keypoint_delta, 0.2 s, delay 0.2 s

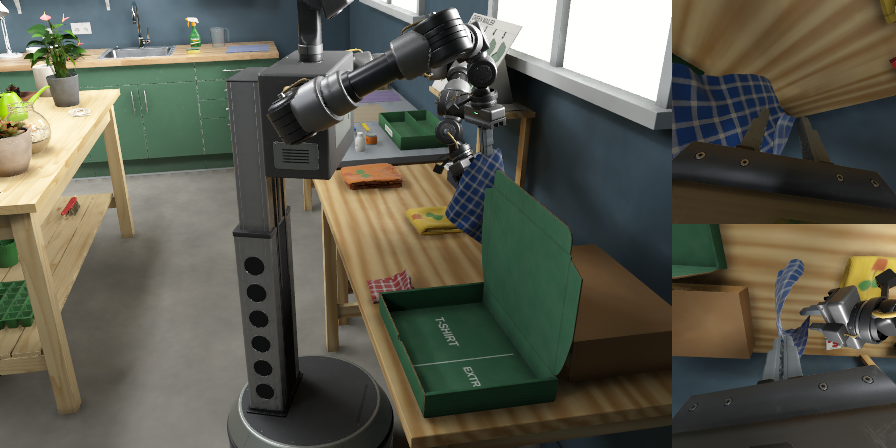R 380 507 1581, 14 99 2, -41 4 91, 2. L 401 666 1654, 44 79 -42, 69 0 73, 41. Base. Camera 1658, -1 41 91, 100 2 0

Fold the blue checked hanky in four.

R500499500498501504502500496 L505501496501501499501501499 B500500500
